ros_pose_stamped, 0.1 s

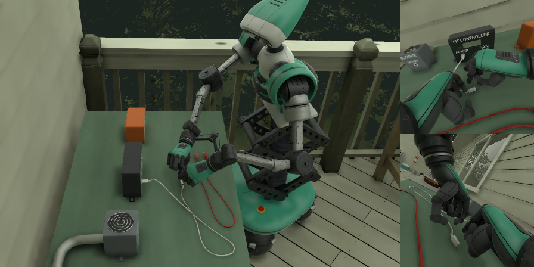R 565 333 765, 25 58 -78, 47 63 62, 0, tips 21 44 80, 17 47 124, 6 44 75, -10 40 66, -22 38 60. L 520 349 761, 7 -38 -92, -99 -13 -2, 10, tips 18 -29 107, 18 -65 107, 7 -44 74, -10 -40 66, -22 -39 60. Base. Camera 812 1542 1933, -20 -77 -61, -97 22 5
right_pose: {position: {x: 0.5651, y: 0.3327, z: 0.7651}, orientation: {x: 0.275, y: 0.901, z: 0.333, w: 0.040}}
right_gripper: {position: 0.0000}
right_thumb: {thumb_x: 0.0208, thumb_y: 0.0436, thumb_z: 0.0804}
right_index: {index_x: 0.0172, index_y: 0.0474, index_z: 0.1244}
right_middle: {middle_x: 0.0061, middle_y: 0.0435, middle_z: 0.0748}
right_ring: {ring_x: -0.0096, ring_y: 0.0397, ring_z: 0.0663}
right_little: {little_x: -0.0221, little_y: 0.0383, little_z: 0.0596}
left_pose: {position: {x: 0.5201, y: 0.3487, z: 0.7607}, orientation: {x: 0.736, y: -0.647, z: 0.156, w: 0.122}}
left_gripper: {position: 0.0098}
left_thumb: {thumb_x: 0.0175, thumb_y: -0.0294, thumb_z: 0.1066}
left_index: {index_x: 0.0176, index_y: -0.0645, index_z: 0.1074}
left_middle: {middle_x: 0.0066, middle_y: -0.0438, middle_z: 0.0745}
left_ring: {ring_x: -0.0099, ring_y: -0.0402, ring_z: 0.0661}
left_little: {little_x: -0.0215, little_y: -0.0388, little_z: 0.0597}
base: {forward: 0.0000, left: 0.0000, turn_left: 0.000}

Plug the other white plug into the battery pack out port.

right_pose: {position: {x: 0.5652, y: 0.3327, z: 0.7650}, orientation: {x: 0.275, y: 0.901, z: 0.333, w: 0.040}}
right_thumb: {thumb_x: 0.0212, thumb_y: 0.0439, thumb_z: 0.0804}
right_index: {index_x: 0.0171, index_y: 0.0473, index_z: 0.1245}
right_middle: {middle_x: 0.0061, middle_y: 0.0435, middle_z: 0.0747}
right_ring: {ring_x: -0.0097, ring_y: 0.0397, ring_z: 0.0662}
right_little: {little_x: -0.0220, little_y: 0.0381, little_z: 0.0601}
left_pose: {position: {x: 0.5212, y: 0.3485, z: 0.7592}, orientation: {x: 0.736, y: -0.647, z: 0.156, w: 0.122}}
left_gripper: {position: 0.0099}
left_thumb: {thumb_x: 0.0176, thumb_y: -0.0293, thumb_z: 0.1066}
left_index: {index_x: 0.0175, index_y: -0.0643, index_z: 0.1074}
left_middle: {middle_x: 0.0066, middle_y: -0.0439, middle_z: 0.0746}
left_ring: {ring_x: -0.0100, ring_y: -0.0401, ring_z: 0.0656}
left_little: {little_x: -0.0216, little_y: -0.0389, little_z: 0.0595}
